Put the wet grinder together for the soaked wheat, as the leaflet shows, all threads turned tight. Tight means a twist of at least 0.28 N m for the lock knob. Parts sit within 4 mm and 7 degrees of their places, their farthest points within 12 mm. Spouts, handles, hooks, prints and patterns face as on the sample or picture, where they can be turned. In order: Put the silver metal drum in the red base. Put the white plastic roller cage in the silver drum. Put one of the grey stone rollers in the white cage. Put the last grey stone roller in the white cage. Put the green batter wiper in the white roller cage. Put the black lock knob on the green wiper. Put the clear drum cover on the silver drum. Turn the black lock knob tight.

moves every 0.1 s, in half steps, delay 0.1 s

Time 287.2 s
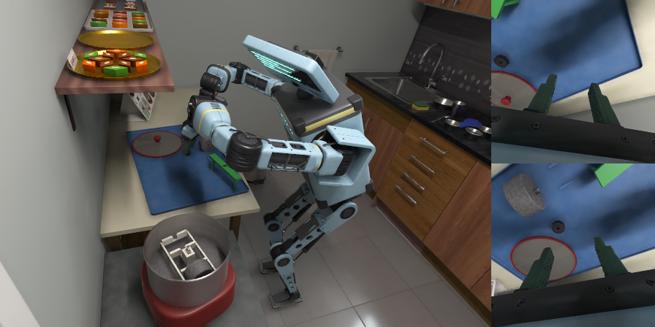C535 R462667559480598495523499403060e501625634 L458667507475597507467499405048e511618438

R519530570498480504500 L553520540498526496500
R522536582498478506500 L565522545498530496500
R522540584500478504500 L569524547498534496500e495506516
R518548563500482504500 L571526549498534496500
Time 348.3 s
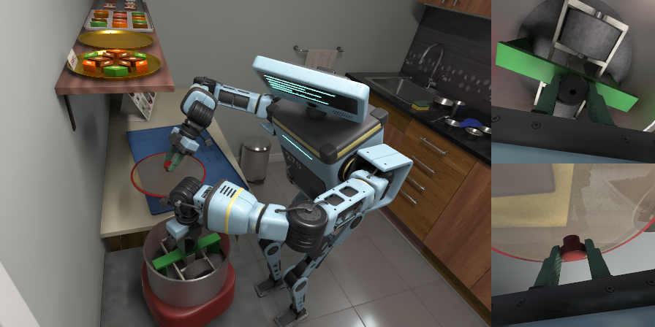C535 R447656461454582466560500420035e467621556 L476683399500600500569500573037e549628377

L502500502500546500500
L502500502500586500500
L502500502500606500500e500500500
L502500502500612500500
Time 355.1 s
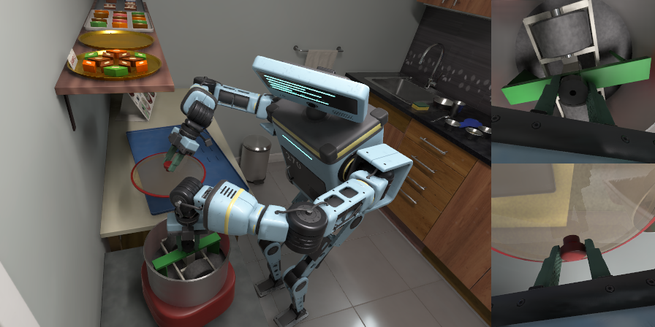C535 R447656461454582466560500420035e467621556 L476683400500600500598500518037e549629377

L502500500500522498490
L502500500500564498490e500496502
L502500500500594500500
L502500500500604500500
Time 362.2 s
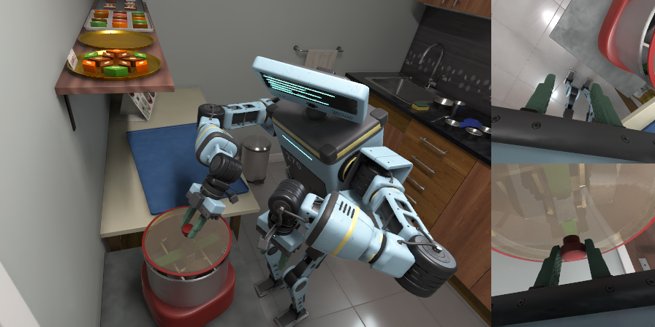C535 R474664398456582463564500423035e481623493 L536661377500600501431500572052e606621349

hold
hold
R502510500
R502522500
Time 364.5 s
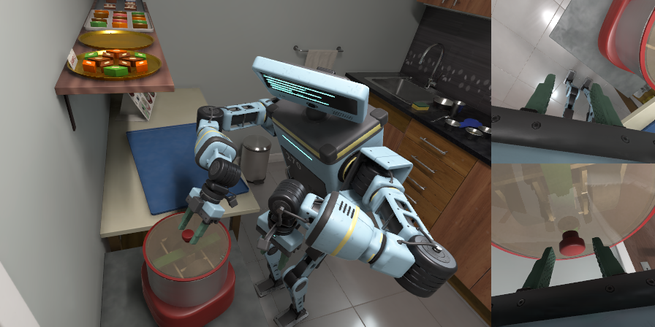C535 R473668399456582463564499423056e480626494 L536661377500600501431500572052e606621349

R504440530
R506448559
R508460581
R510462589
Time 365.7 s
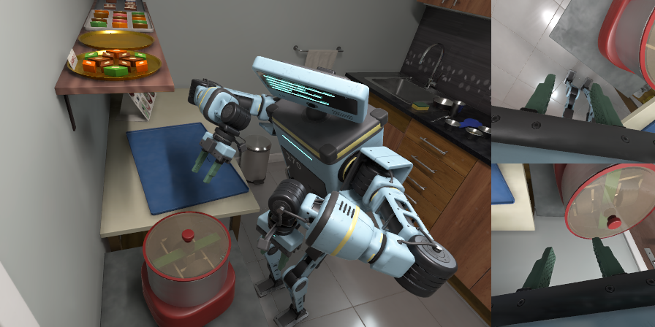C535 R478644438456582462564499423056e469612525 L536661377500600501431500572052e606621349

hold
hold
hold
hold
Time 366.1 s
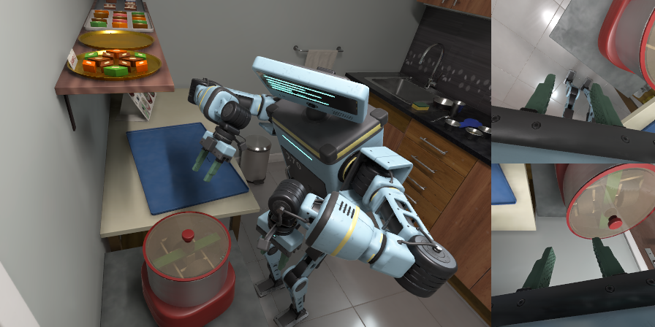C535 R478644438456582463564499423056e469612526 L536661377500600501431500572052e606621349

hold
hold
hold
hold
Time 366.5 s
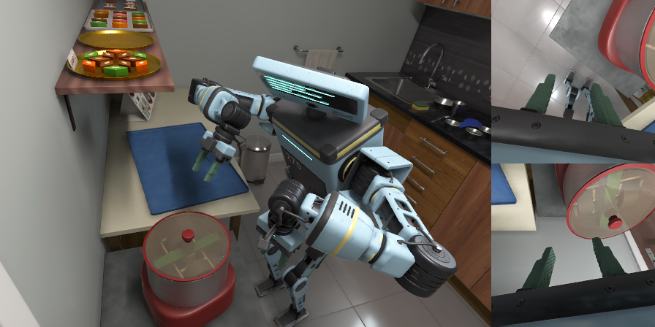C535 R478644438456582463564499423056e469612526 L536661377500600501431500572052e606621349

done
